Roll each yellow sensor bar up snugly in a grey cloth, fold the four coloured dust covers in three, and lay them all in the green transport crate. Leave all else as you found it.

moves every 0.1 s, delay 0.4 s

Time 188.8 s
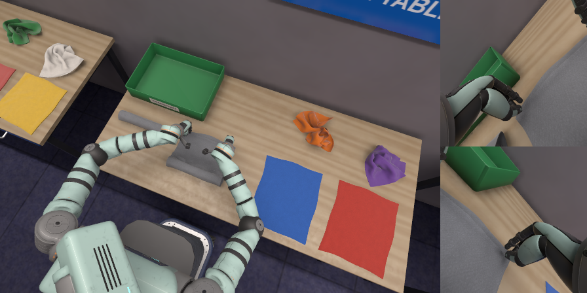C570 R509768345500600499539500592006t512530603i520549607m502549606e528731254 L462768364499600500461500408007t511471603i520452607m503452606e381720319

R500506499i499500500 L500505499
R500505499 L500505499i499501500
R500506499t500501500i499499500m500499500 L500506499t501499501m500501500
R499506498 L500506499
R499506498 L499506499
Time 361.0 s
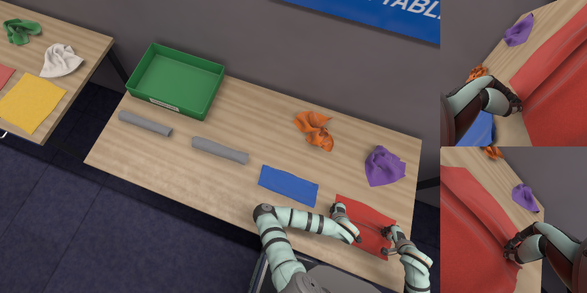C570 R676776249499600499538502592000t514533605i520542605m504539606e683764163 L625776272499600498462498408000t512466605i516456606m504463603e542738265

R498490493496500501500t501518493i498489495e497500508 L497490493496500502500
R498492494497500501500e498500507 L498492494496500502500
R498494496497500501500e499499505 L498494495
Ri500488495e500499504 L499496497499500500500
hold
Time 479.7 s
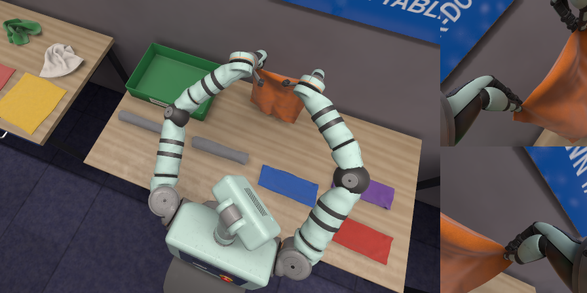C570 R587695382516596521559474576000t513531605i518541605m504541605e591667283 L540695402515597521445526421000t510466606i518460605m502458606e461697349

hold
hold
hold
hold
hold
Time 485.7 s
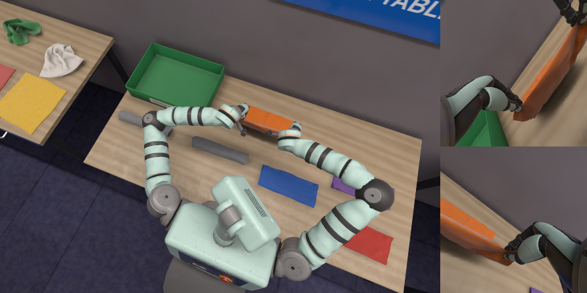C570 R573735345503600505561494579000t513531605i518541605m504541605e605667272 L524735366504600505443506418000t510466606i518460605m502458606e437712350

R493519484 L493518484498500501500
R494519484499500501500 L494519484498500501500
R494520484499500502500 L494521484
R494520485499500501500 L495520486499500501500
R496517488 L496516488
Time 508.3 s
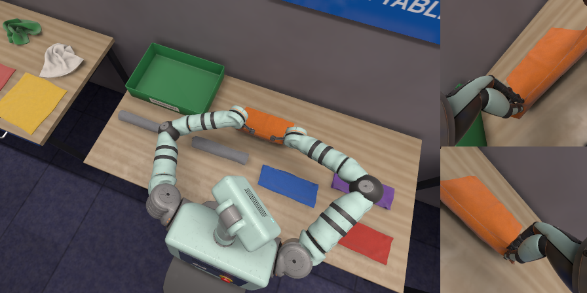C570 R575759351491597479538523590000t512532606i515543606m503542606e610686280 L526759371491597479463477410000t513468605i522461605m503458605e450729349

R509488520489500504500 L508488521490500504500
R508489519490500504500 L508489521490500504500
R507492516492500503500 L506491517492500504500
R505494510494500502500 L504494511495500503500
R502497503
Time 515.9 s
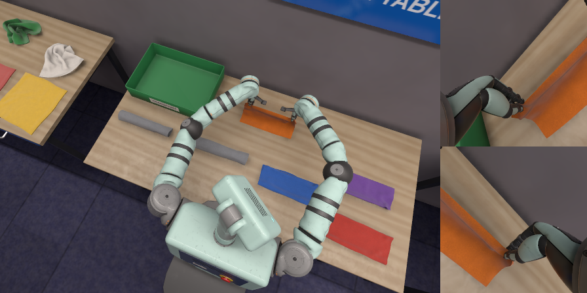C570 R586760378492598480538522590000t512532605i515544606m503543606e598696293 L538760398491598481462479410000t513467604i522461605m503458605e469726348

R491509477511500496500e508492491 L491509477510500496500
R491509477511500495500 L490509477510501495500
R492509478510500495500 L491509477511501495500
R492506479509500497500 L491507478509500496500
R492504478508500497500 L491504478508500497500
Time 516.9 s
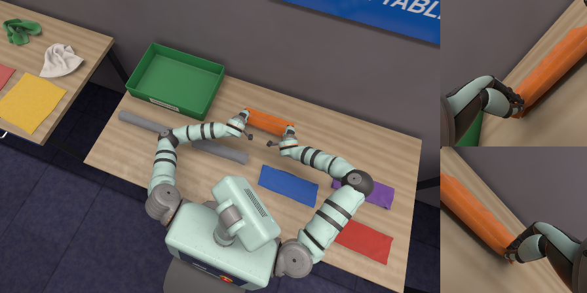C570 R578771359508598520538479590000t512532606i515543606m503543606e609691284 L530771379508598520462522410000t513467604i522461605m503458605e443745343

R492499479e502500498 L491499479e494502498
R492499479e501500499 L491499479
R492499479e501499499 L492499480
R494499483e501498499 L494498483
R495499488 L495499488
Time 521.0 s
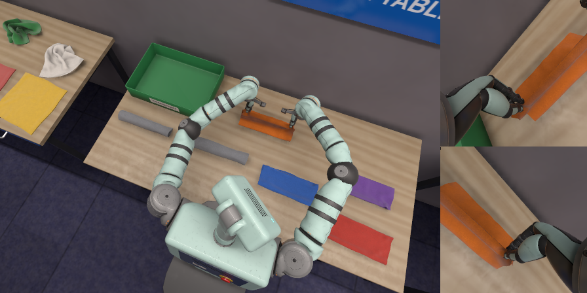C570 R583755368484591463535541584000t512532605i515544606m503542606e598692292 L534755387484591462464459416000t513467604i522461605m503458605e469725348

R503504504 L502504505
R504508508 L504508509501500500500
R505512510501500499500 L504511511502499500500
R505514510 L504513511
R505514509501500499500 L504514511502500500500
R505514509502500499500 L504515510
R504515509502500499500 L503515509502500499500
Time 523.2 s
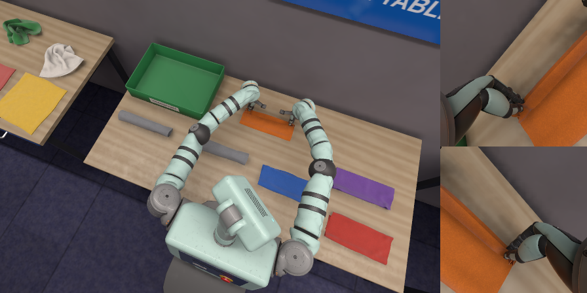C570 R588775380488595471537531588000t512532605i515544606m503542606e590707299 L539775400487595471463469413000t513467604i522461605m503458605e478730344

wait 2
Rt502513495i502492497m501499498 Lt501489496i495505498m500500499
Rt501500498i502505500m500508499 Lt500501499i497494500m500492500
Rt500491499i502513500m500514500 Lt500510500i497485501m500488500
Rt499489499i501512499m500513500 Lt501512500i499484500m500487500
Rt499489500i501511499 Lt501511501i499485500m500491501
Rt500495500i500504500m500503500 Lt500505501i499494500
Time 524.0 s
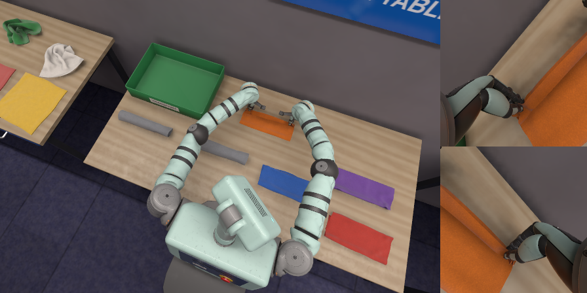C570 R588775380489596473537529588000t513532605i515544606m503543606e591707299 L539775400489596473463471412000t513467604i521460605m503458605e477730344

Lt500501500m500499500
hold
Li500501500
hold
hold
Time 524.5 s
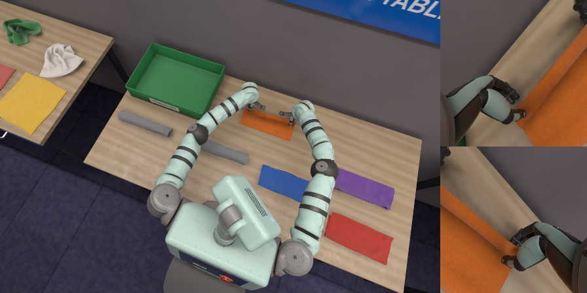C570 R588775380489596473537529588023t513522604i518557605m503557605e591707299 L539775400488596473463471412024t513479605i518442605m503443605e477731344

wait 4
R499498497 L498498498
R499498496
hold
hold
hold
R501497503504500499500 L501496502503500498500
R502494508507500497500 L503493506507501497500
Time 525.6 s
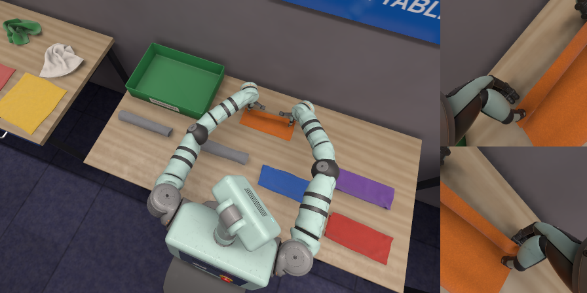C570 R588775380489596473537529588023t513522604i517557606m503557605e591706299 L539775400489596473463471412022t513478604i518443605m503443605e477731344

R503489507509500496500 L503489506509500496500
R502484505510500496500 L502484504509500496500
R500478501508500497500 L500480501508500497500
R499477497505500498500 L499477497506500497500
R498477495504500499500 L497477495
R497477492 L497478492502500499500
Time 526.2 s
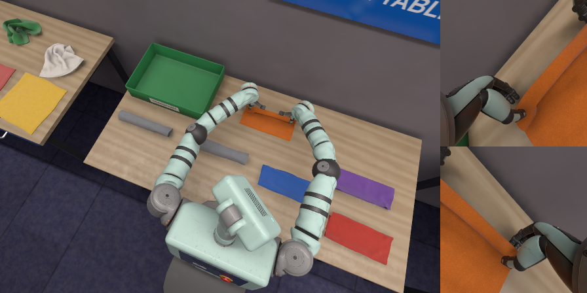C570 R589773383492598481538520590023t513522604i517557606m503557605e592705298 L541773403492598481462480410022t513478604i518443605m503443605e475731345

R496479489501500499500 L496479489
R495480487501500499500 L494480487501500500500
R495484487 L494484488
R496488489 L496489489
R498493493 L497493493
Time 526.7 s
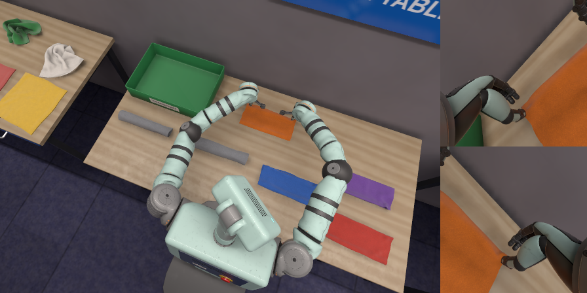C570 R589761382496600492539509592023t513522604i517557606m503557605e597692293 L540761402497600492461491408022t513478604i518443605m503443605e468729347

hold
R499499499
hold
hold
hold
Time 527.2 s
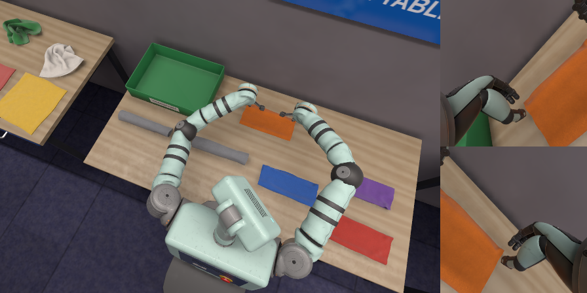C570 R587755377497600492539508592023t513522604i517557606m503557605e599687290 L538755397497600492461492408022t513478604i518443605m503443605e465729348

R501503501502500500500t500498500i500502500m500502500e496504505 L502503502502500499500t500502500i500498500m500498500
R502509504503500499500 L503509507503500498500
R502515507504500498500 L504515510504500498500
R503520508505500498500 L504520511505500498500
R503522507505500498500 L504523509505500498500
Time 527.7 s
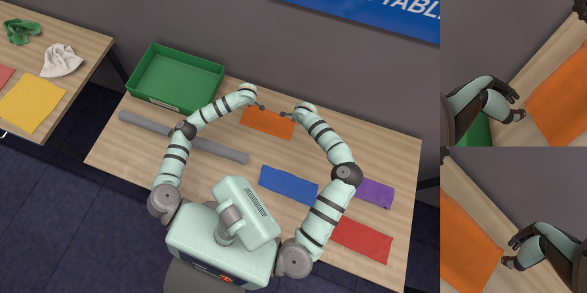C570 R587756378497600493539507592023t513521604i517557606m503557605e598687290 L538756398497600493461492408023t513478604i518443605m503443605e465729348

R502524505505500498500 L503524507504500498500
R502524503504500499500 L502525504504500498500
R501524501503500499500 L501524502503500498500
R500520500 L500519500
R500513499 L499513499
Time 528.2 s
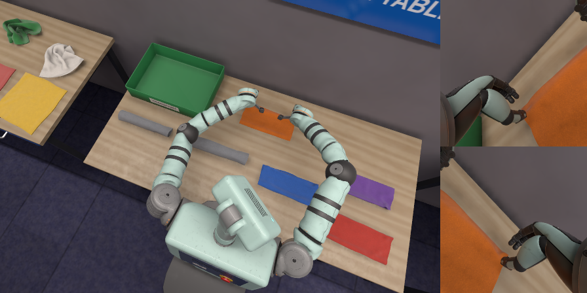C570 R589766383500600500539500592026t512520604i517559606m503559605e597692293 L541766403500600500461500408026t513480604i518441605m503441605e466733347

R500506498 L499507498
hold
hold
Lt500502501
Rt500502501i500496500m500497500 Lt500499501i500503500m500502501
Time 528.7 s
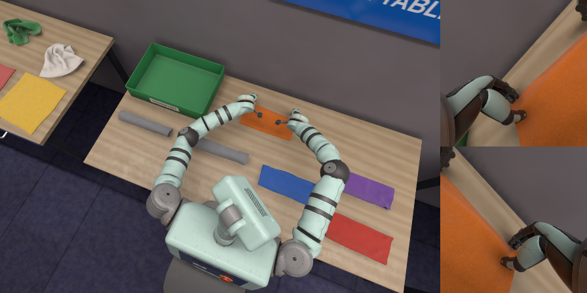C570 R590777384501600504539496592026t513520604i517559606m503559605e596700295 L541777405502600503461503408025t513479604i518441605m503441605e466739345

R499500498t500504501i500494500m500495500 L499501499t500496501i500506500m500504501
Rt500504500 L499501498m500505500
R499501497t500505500i500494500m500495500 L498502497t501495500i500506500m500506500
R499501497t500506500i500494500m500495500 Lt501494500i500506500m500506500
R499500498i500494500m500495500 L498502498t501494500i500506500m500505500
R499500498t500505500i500493500m500495500 L499502498t501494500i500506500m500506500
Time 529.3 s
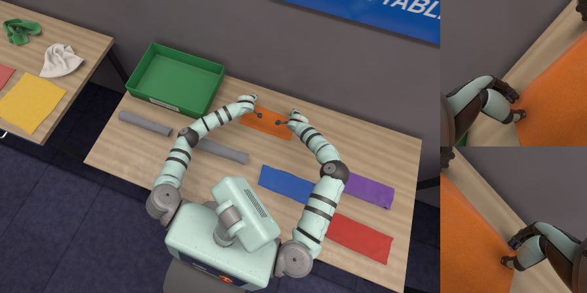C570 R589777383501600504539496592020t512523605i517555606m503556605e596700295 L541777404502600503461503408020t512477605i518445606m503444606e466740345

R500500497t500506500i500493500m500495500 L499502498t500494500i500506500m500506500
R500500497t500506500i500493499m500495500 L499502498t500496499i500506499m500506499
Rt500506500i500492498m500494500 L499502498t501499499i500507498m500507499
R499501499t500507499m500494499 Li500507498m500507499
Rt500504499m500493499 Lm500507499
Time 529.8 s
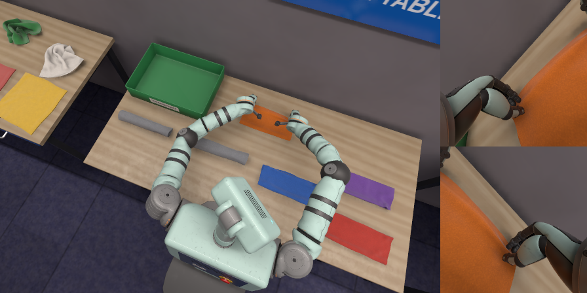C570 R589777382501600504539496592007t512528605i517547606m503549605e597699295 L541777403502600503461503408007t512471605i518453606m503451606e465740345

Rm500493499 L499501499m500502499
R500500498t501511497i499494498m501496498 Lt501491498i499503499m501503498
Rt502518494i499491496m501495497 Lt502484495i498507497m501505497
Rt502524492i498488495m501494496 Lt502479493i498510495m501507496
Rt502523491
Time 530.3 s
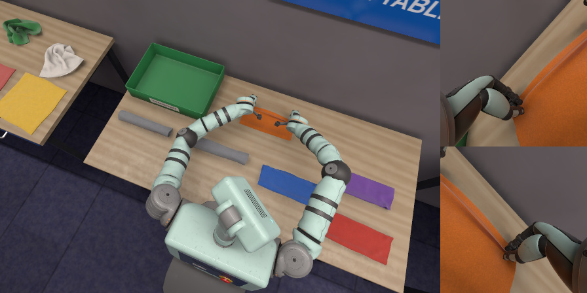C570 R589777382501600504539496592000t512530606i518542605m503544606e597699295 L541777403502600503461504408002t512472605i519459605m503458606e465740345

L498501499
hold
hold
R500495498498500500500t503521492 L498495499499499501500
R500489498496500501500 L498489499497499502500
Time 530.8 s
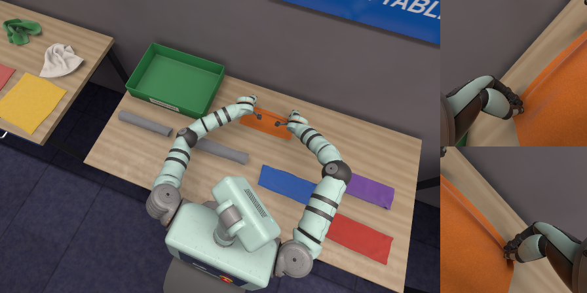C570 R589777382501600504539496592000t512532605i521539604m503542605e597698295 L541777403502600503461504408000t513469605i518462604m504457606e465740345

R499482497494500502500 L497481498495500503500
R498477495493500503500 L497475495493500504500
R497475491492500503500 L496474491492500504500i498506497
R495476488491500503500 L495475488492500504500
R494478486491500504500 L494477486491500504500
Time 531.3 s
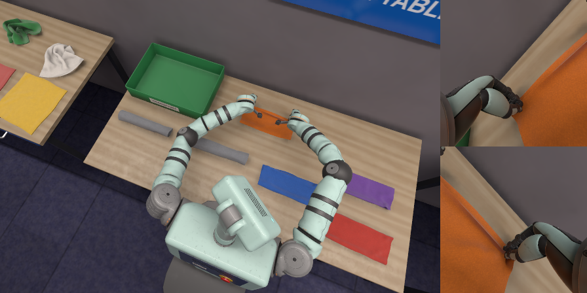C570 R589773382499600498539502592000t512533605i521538604m503542605e597697294 L540773403499600499461499408000t511466604i518463603m504458605e466738345

R494479485491500504500 L493480484491500504500
R494481483491500504500 L492481482491499504500i501508497
R493483482491500503500 L491483481491499504500
R492485481492500503500 L491485480492500503500
R492488479493500503500e502492496 L491487479493500503500m500507497
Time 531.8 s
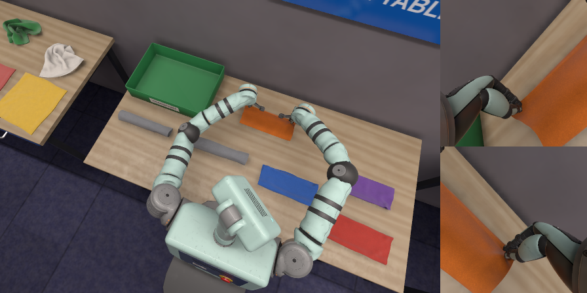C570 R586761375493598483538519591000t512534605i521538604m503542605e599691292 L537761396492598483462481409000t511467604i515461604m504458605e468731347

R492490478494500502500e501489495 L491490477494500503500
R491492479494500502500 L490492477495500502500m501508497
R493494482496500502500 L491494480496500502500t504484494
R495498486497500501500 L493498486496500501500i499507497
R497498492 L497499492
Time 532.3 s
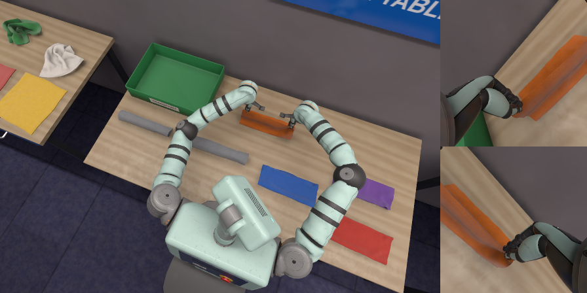C570 R582755366487595470536532587000t512534605i521538604m503542605e600686289 L533755386487595471464468412000t511466604i517463604m503458606e466728348

L499499497
L499498499500500501500i501508496
hold
hold
Li501507497
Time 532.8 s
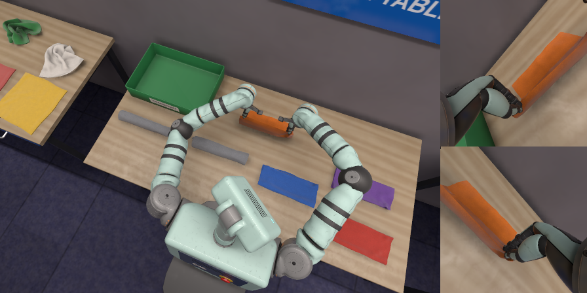C570 R579753359486593465536538585000t512534605i521538604m503542605e602682286 L530753378486593466464463414000t511467604i515463604m504459606e461727349

hold
R500499500 L500499499
L500499500
hold
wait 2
R497501494 L498498493
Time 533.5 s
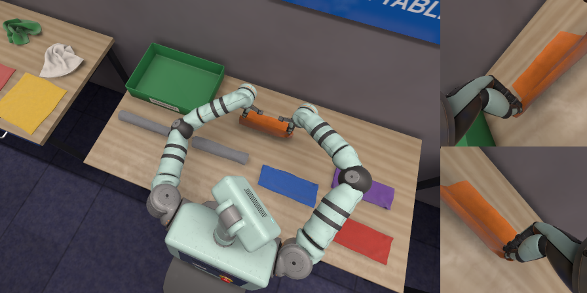C570 R579753359486593465536538585000t512534605i521538604m503542605e602682286 L530753379485593466464462414000t510468604i516464603m504459606e462727349

R495504489 L497499488500500499500
R494507487 L497500487
R494510488 L497502489
R498513495 L499504496
R502513504 L502505504
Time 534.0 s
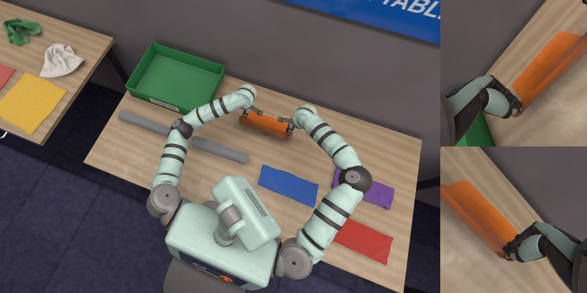C570 R578754357486593465536538585000t512534605i521538604m503542605e602681285 L530753377485593466464463414000t510468604i516464603m504459606e460727349

R504508510 L505503512499500500500
R505502513 L507500516
R506499514500500501500 L508498518
R506500514499500501500 L508498519500500500500
R506502514 L507500518499500500500
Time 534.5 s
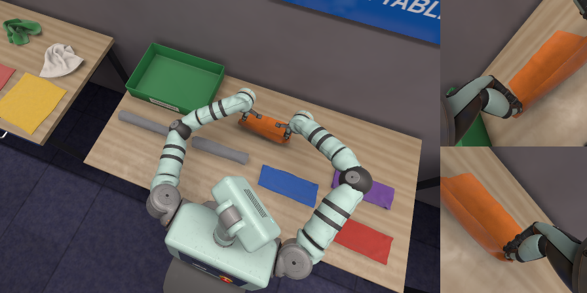C570 R578761357486592465536538585000t512534605i521538604m503542605e603685286 L530756377485593465464462415000t510468604i516464603m504459606e461729348

R506504514499500500500 L507504516
R505505513 L506508515500500500500
R505508511 L506511515
R504509510500500500500 L505512514
R504509510 L505513512501500500500
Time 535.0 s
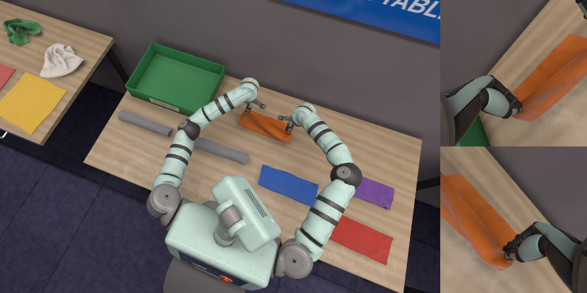C570 R582762365484591463535540584000t512534605i521538604m503542605e599692292 L535757387485592463464460416000t510468604i516464603m504459606e470726347

R504510509 L504514510
R503510508 L504514509
R502511506 L503516508
R502510504501500499500 L502516505
R501508502502500499500 L500513502502500500500
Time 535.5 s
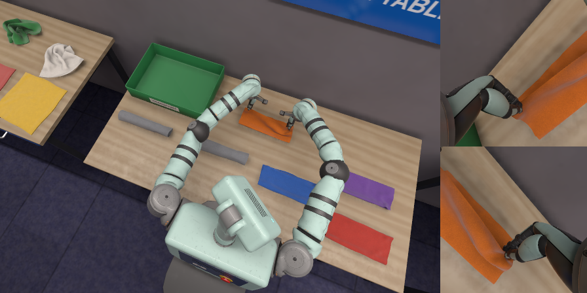C570 R584767371484591462535541584000t512534605i521538604m503542605e595698296 L538764395485591462464459416000t510468604i516464603m504459606e478724345

R500505501 L499509500
R499502499 L499504498502500499500
R499500498501500500500
hold
hold
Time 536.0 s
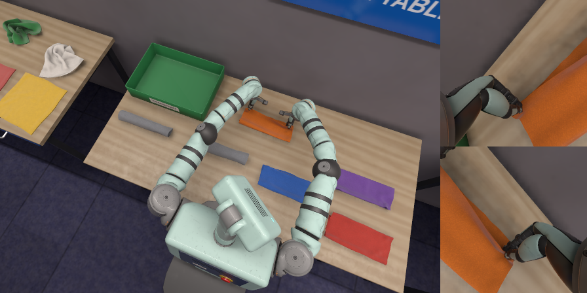C570 R586773375485592463535540585000t512534605i521538604m503542605e591706298 L540773399484592463464460416000t510468604i516464603m504459606e487723341

hold
hold
hold
R499497497
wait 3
R500501500502500499500t502516494i495493497m501496498 L497500496501500499500t504485495i501505498m499505497
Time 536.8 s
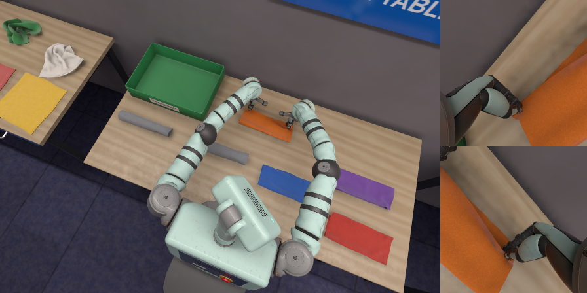C570 R586774375485592464535539585000t512534605i521538604m503542605e592705298 L540774400485592464464461415000t510468604i516464603m504459606e485724342

R500502501503501498500t502504497i496503500m500504499 L497502495503500499500t503496498i501496501m499496499
R500501500t501492499i498513501m500511500 Lt502507500i501483502m499489500
R500499499501500499500t503488500i500513501m500511500 Lt502511500i501481502m501486499
Rt504487500i500518499m500512500 Lt502511500m501487499
Rt501492500i500511499m500506500 Lm500493500
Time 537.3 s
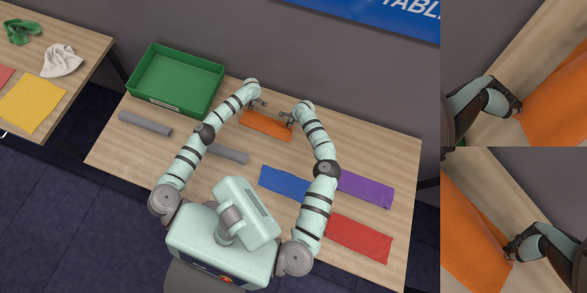C570 R586775376486593466536537586000t510534605i518540605m503544605e592705298 L540775399486593466464464414000t511467604i517463604m503458606e482727343

Rt500497500i499505500 Lt500502500i500496500
R499498498
hold
hold
hold
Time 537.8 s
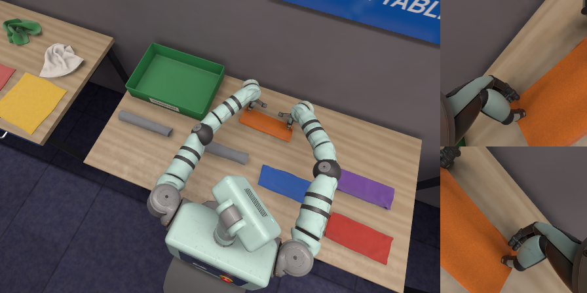C570 R586775376487593467536536586023t513522604i518557605m503557605e592705298 L540775399486593467464464414022t513478604i518445606m504443605e482727343

hold
L498498497
L497498496
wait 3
R500494500502500500500 L500494500502499499500
R501490502504500499500 L501489502504499498500
R501485501506500498500e502489498 L500485502505500498500
